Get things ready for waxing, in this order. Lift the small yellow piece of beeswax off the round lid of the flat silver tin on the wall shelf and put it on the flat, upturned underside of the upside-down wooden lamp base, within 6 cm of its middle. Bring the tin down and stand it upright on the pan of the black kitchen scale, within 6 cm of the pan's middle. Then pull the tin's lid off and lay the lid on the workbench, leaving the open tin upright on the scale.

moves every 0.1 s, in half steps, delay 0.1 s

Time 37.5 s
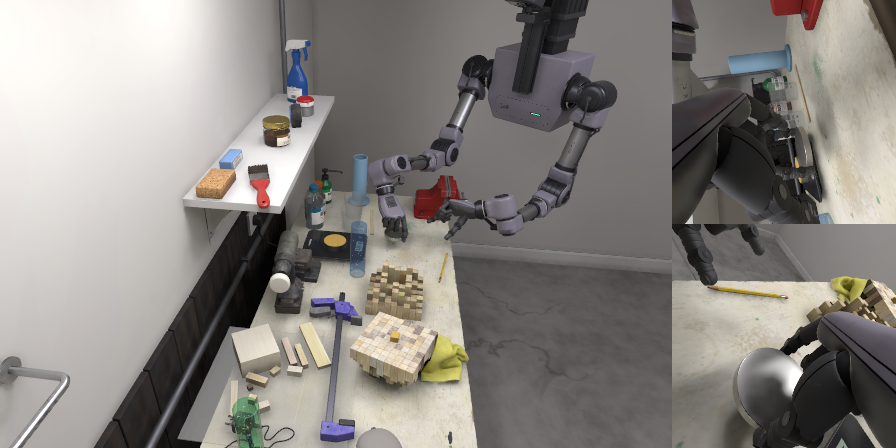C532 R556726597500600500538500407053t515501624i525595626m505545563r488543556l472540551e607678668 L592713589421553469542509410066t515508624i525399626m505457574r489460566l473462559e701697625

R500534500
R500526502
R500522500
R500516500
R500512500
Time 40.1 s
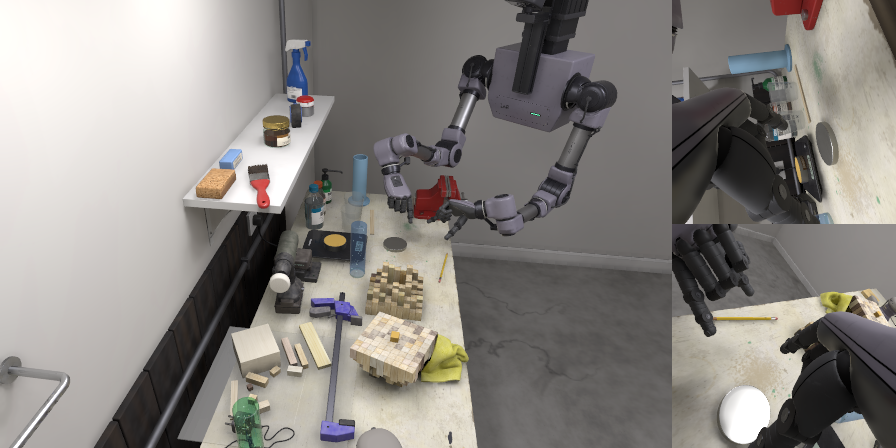C532 R560705600499600499538500407068t515490624i526602626m505543574r489540566l473538560e610678667 L592713589421553469542509410066t515508624i525399626m505457574r489460566l473462559e701697625

hold
hold
hold
hold
hold
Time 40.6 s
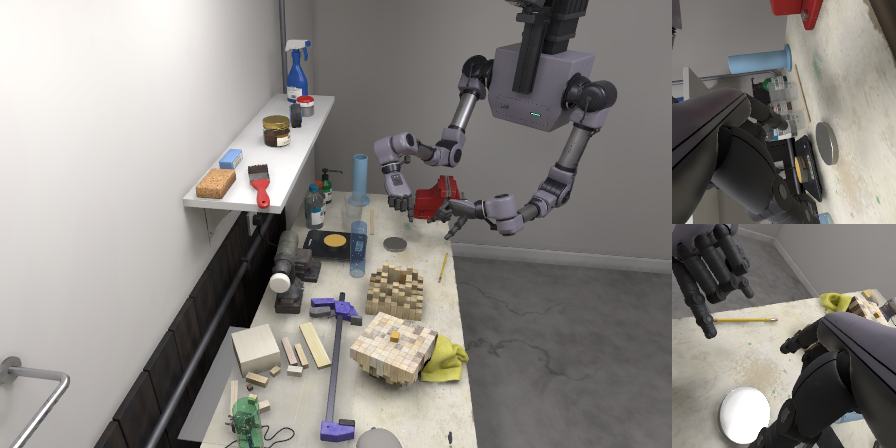C532 R560705600500600500538500407068t515490624i526602626m505543574r489540566l473538560e610678667 L592713589421553469542509410066t515508624i525399626m505457574r489460566l473462559e701697625

hold
hold
hold
hold
hold
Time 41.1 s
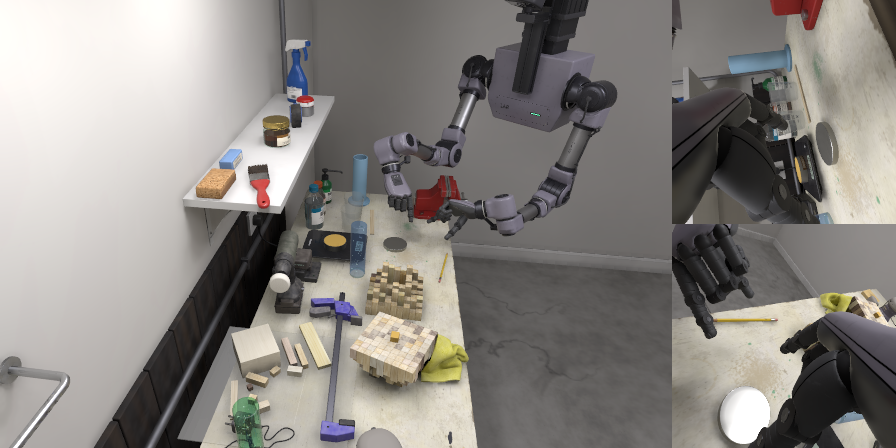C532 R560705600500600500538500407068t515490624i526602626m505543574r489540566l473538560e610678667 L592713589421553469542509410066t515508624i525399626m505457574r489460566l473462559e701697625

done
